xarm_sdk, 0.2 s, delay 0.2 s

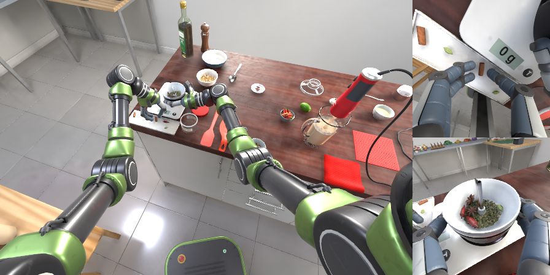R 788 36 59, 71 61 -35, 65 -76 0, 99, tips 0 -57 145, 12 59 147, -12 58 146. L 696 137 31, 0 0 -100, 7 -100 0, 19, tips 0 19 145, 12 -18 147, -12 -18 146. Base. Head -9 56. Camera 107 -10 696, 55 -8 -83, -15 -99 0
right.set_servo_cartesian([787.7, 35.9, 59.2, 179.3, -69.5, 41.3])
right.set_gripper_position(666)
right.move_thumb(0.0, -57.4, 145.4)
right.move_index(11.5, 58.7, 146.5)
right.move_middle(-11.5, 58.4, 146.5)
left.set_servo_cartesian([696.0, 137.4, 31.5, 179.9, 0.0, 4.0])
left.set_gripper_position(131)
left.move_thumb(0.0, 18.5, 145.1)
left.move_index(11.5, -18.1, 146.6)
left.move_middle(-11.5, -17.9, 146.2)
base.move(0.0, 0.0, 0.0)
head.move(-8.5, 56.1)

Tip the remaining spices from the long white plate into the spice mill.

right.set_servo_cartesian([787.7, 35.8, 59.5, 179.3, -69.5, 41.3])
right.set_gripper_position(568)
right.move_thumb(0.0, -29.3, 145.4)
right.move_index(11.5, 35.8, 147.5)
right.move_middle(-11.5, 32.5, 147.4)
left.set_servo_cartesian([695.4, 138.9, 24.3, 179.9, 0.0, 4.0])
left.set_gripper_position(132)
left.move_thumb(0.0, 18.7, 145.2)
left.move_index(11.5, -18.0, 146.7)
left.move_middle(-11.5, -17.9, 146.0)
base.move(-0.1, 0.0, 0.0)
